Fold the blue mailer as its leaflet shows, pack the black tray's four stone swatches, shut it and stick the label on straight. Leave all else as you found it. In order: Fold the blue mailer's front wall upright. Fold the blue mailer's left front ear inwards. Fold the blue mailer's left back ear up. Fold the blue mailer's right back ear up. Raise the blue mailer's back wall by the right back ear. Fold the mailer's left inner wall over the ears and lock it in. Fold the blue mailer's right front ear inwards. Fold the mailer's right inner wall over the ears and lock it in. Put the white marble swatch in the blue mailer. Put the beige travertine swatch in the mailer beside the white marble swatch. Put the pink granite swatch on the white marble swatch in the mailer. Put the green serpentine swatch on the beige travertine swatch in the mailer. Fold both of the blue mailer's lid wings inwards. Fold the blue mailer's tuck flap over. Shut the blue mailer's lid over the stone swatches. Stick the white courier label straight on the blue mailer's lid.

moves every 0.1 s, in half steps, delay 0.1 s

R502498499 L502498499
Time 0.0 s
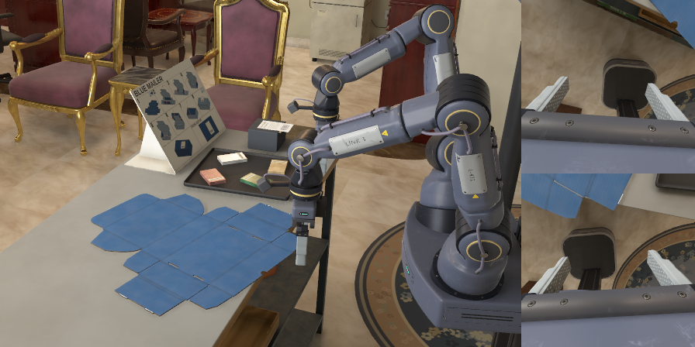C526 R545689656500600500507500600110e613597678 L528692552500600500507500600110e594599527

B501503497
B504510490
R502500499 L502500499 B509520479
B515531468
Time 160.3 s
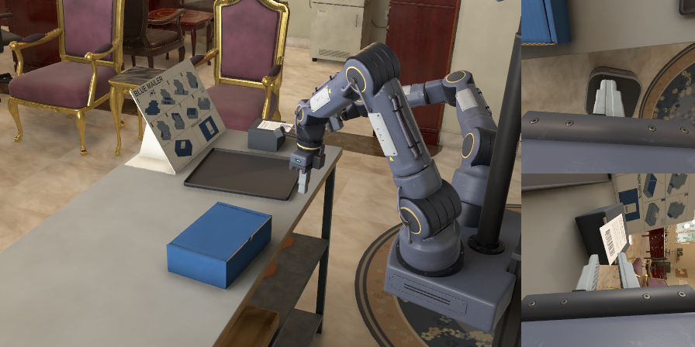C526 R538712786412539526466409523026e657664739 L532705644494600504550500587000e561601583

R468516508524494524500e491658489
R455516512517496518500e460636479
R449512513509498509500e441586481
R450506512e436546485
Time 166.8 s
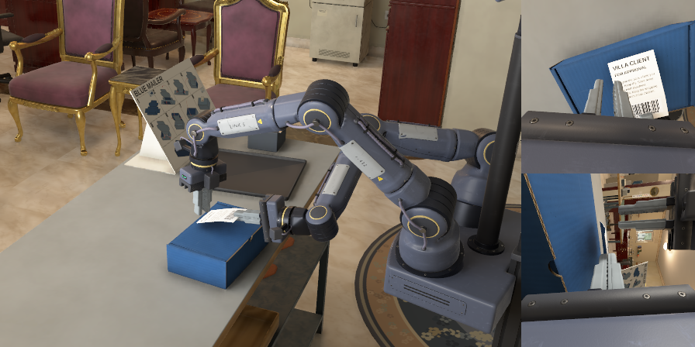C526 R489708612411517542484402507000e572666652 L469705611495600504574501567014e537618575

R509524496 L519552533
L509542511
L503532501
L503526501
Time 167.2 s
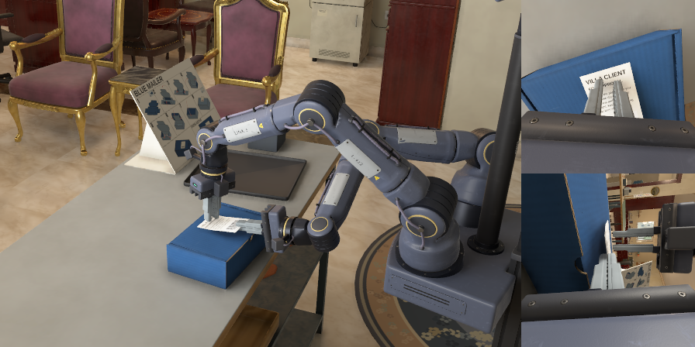C526 R490713611411517542484402507000e572669651 L473714619495600504574501568014e535621580

L502516499
hold
hold
hold
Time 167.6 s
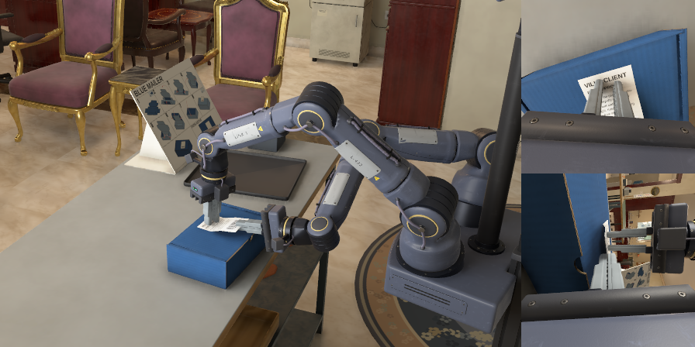C526 R490713611411517542484402507000e572669651 L473717620495600504574501568014e534622580

hold
hold
L502504499
R504498500500500500510 L507494497
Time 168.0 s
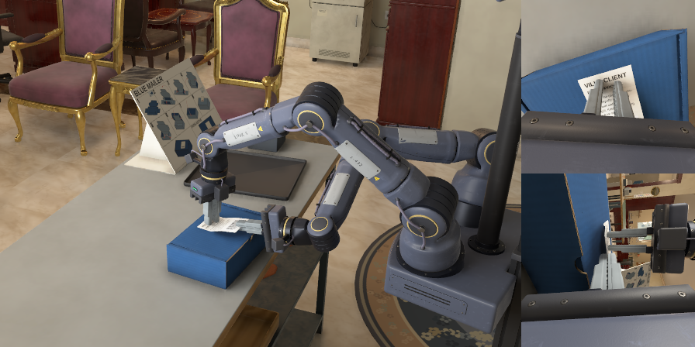C526 R490713611411517542484402507000e572669651 L473717620495600504574501568014e534622580

L535492484
L560494472
L554506478
L524516491
